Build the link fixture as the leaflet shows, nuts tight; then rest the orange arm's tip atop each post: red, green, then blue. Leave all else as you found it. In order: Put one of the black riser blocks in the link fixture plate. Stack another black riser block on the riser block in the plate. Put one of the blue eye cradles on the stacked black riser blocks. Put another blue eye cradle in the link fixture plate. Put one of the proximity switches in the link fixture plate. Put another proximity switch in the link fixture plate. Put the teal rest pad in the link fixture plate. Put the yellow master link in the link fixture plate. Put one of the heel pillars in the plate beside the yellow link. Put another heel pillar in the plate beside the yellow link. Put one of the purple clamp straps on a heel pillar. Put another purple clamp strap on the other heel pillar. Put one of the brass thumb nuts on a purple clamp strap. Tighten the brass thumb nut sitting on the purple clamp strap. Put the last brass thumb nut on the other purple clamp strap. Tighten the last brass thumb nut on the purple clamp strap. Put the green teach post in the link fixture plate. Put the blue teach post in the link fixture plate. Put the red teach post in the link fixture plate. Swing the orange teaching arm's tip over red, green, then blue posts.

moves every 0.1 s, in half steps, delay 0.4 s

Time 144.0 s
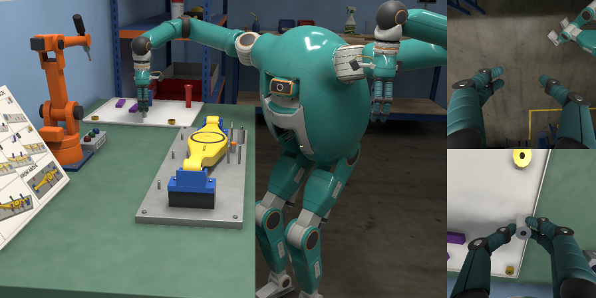C520 R427610675500600500512500401013t500485644i512514646m488515646e462542741 L600572528499600500515500599060t500539645i512462647m488462647e666533560

R584478395
R584478395500498500500e467514393
R584478398e475508387
R584480398500498500500e483508382
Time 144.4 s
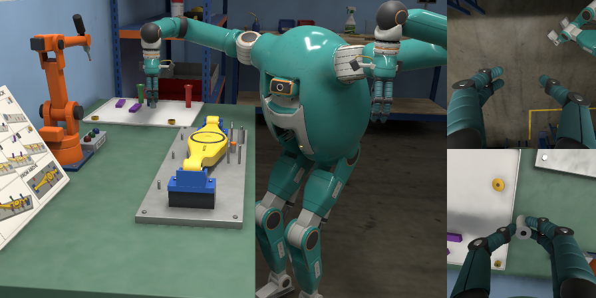C520 R440599659500600500513500401013t500485644i512514646m488515646e456543732 L600572528499600500515500599060t500539645i512462647m488462647e666533560

R584480398e495504373
R586478396499498499500e506498373
R586478396e519494371
R586480396500498500500e531484372
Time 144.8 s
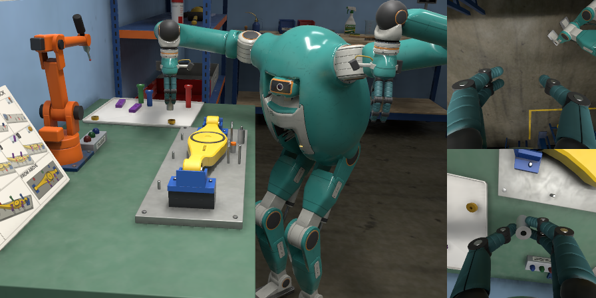C520 R459594636499600500514500401012t500485644i512514646m488515646e449547709 L600572528499600500515500599060t500539645i512462647m488462647e666533560

R584480398e543464383
R586480396497498500500e552464391
R587480398e562476393
R586482399499498499500e571482397
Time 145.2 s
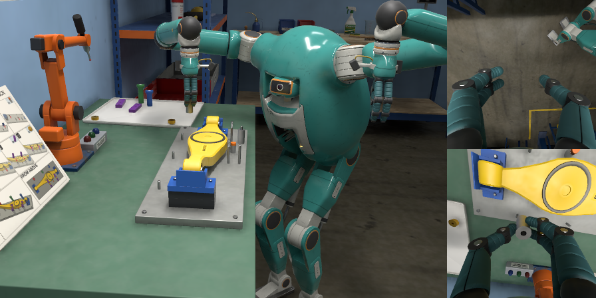C520 R478589613500600500516500401012t500485644i512514646m488515646e450547680 L600572528499600500515500599060t500539645i512462647m488462647e666533560

R584486398
R579500406499498501500
R562532429
R537562455497498500500
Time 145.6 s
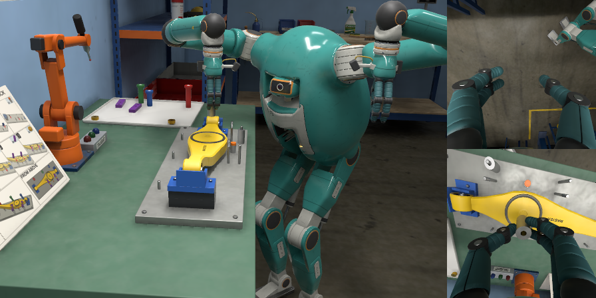C520 R497585590500600501517501401012t500485644i512514646m488515646e461541654 L600572528499600500515500599060t500539645i512462647m488462647e666533560

R514568480
R503554494
R500530500
hold
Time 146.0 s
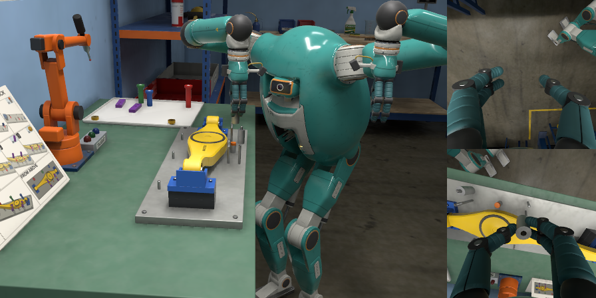C520 R514586570499600501518501402012t500485644i512514646m488515646e479540635 L600572528499600500515500599060t500539645i512462647m488462647e666533560

hold
hold
hold
R499502501
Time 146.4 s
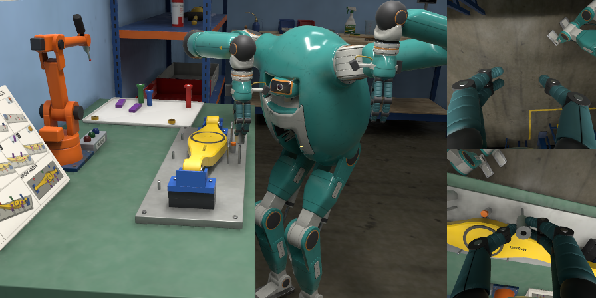C520 R516598567500600500519500402012t500485644i512514646m488515646e480547633 L600572528499600500515500599060t500539645i512462647m488462647e666533560

R501506501497500500500
R503508503496500499500
R503508503493500499500
R503508503
R501508501
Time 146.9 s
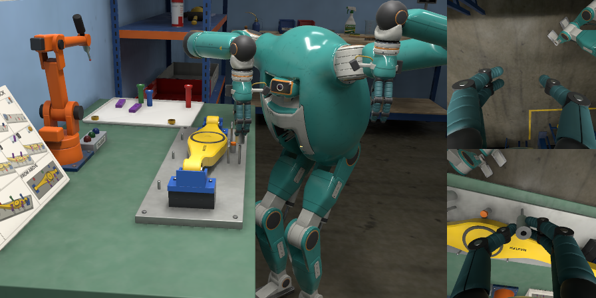C520 R516598568500600500519500402012t500485644i512514646m488515646e480547633 L600572528499600500515500599060t500539645i512462647m488462647e666533560

R500508500
R500510500
R500510500e499498501
R500508500
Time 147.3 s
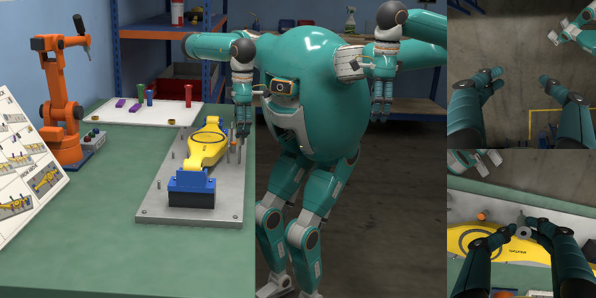C520 R516600568500600496519496402012t500485644i512514646m488515646e478548634 L600572528499600500515500599060t500539645i512462647m488462647e666533560

R500504500
hold
hold
hold
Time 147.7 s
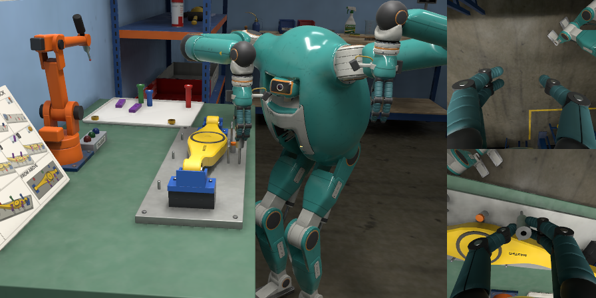C520 R516603568500600496519496402012t500485644i512514646m488515646e478549634 L600572528499600500515500599060t500539645i512462647m488462647e666533560

R500518500
R501538501
R501550501
R500550500
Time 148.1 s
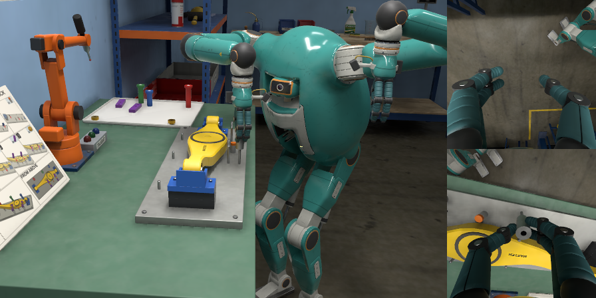C520 R516603568500600496519496402012t500485644i512514646m488515646e478549634 L600572528499600500515500599060t500539645i512462647m488462647e666533560

R500538500
R500520500
R499506501
R499502501
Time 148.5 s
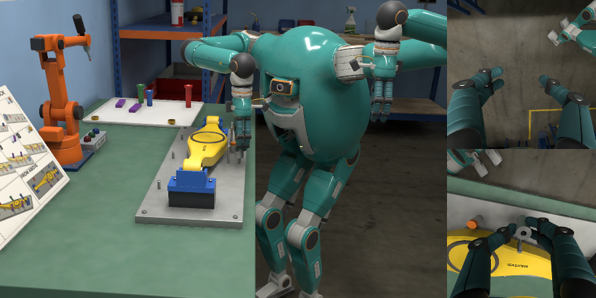C520 R516612568500600496519496402012t500485644i512514646m488515646e477553634 L600572528499600500515500599060t500539645i512462647m488462647e666533560

R500502500
hold
Rt500511496i500490497m500489496
Rt500504499i500497499m500496499
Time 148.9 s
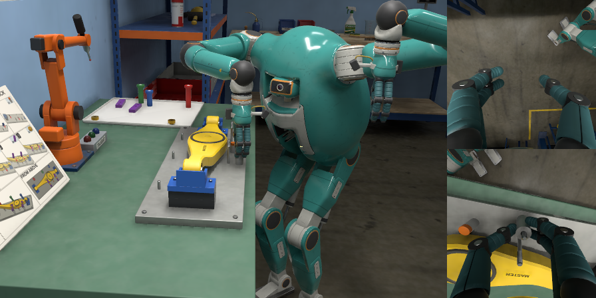C520 R516616568500600496519496402014t500484645i512514646m488515646e477556634 L600572528499600500515500599060t500539645i512462647m488462647e666533560

R500500500t500499500i500501500m500501500
Rt500498500i500502500m500502500
R500496500t500497500i500503500m500503500
R500482500t500496500i500504500m500504500
R499460501t500489500i500512500m500511500
R494428506500498500500
R488408516500496500500m500507500e488442516
R473416540500492500500i500503500e468450533
R453436566501486499500t500499501e446468556
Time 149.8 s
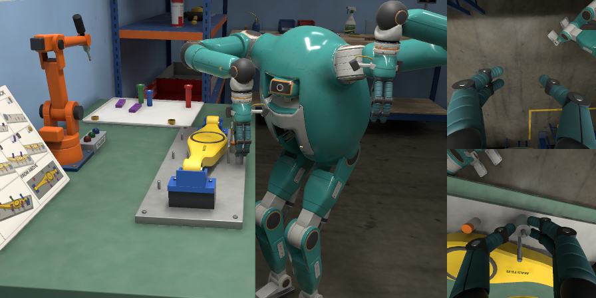C520 R516613568500600496519496402022t500480645i512518646m488519646e477556634 L600572528499600500515500599060t500539645i512462647m488462647e666533560

R435468590501480499500e429490579
R426490603503476500500e424498599
R423508609503474500500
R424514610503474500500
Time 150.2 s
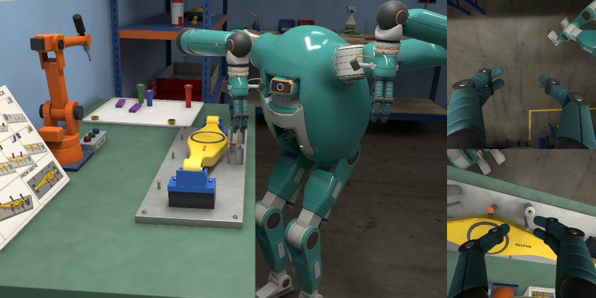C520 R512595575501600496524496403039t500472645i512528646m488528647e473546639 L600573528499600501515500599060t500539645i512462647m488462647e666533560

R423512612503474500500
R424512610503474500500
R423514612503474500500
R423514612503474500500e484498638
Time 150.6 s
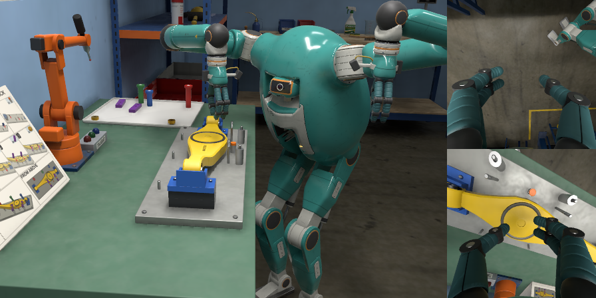C520 R496594597501600496541496409040t500471646i512528646m488528647e458545659 L600572528499600501515500599060t500539645i512462647m488462647e666533560

R423512612503474500500e499490640
R426512609501476499500e514486633
R424512610501476499500
R424512610501474501500
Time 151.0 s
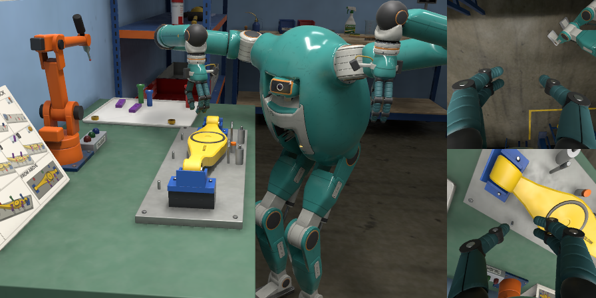C520 R479596622501600497558497419040t500471646i512528646m488528647e448548688 L600572528499600501515500599060t500539645i512462647m488462647e666533560

R424512610501474501500
R426512609501474501500
R426512609501474501500
R426512612501474501500
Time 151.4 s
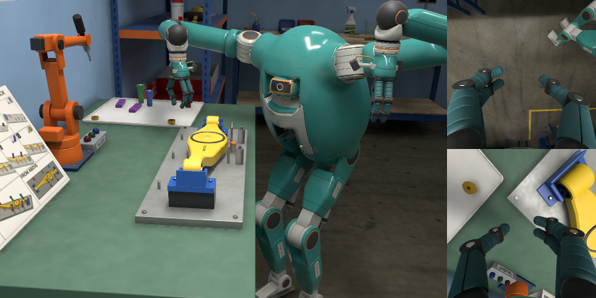C520 R462599647502600498573497431040t500471646i512528646m488528647e451545719 L600572528499600501515500599060t500539645i512462647m488462647e666533560

R426512612500474500500
R424510613500474500500
R426510609501474501500
R424512610501474501500e529486522
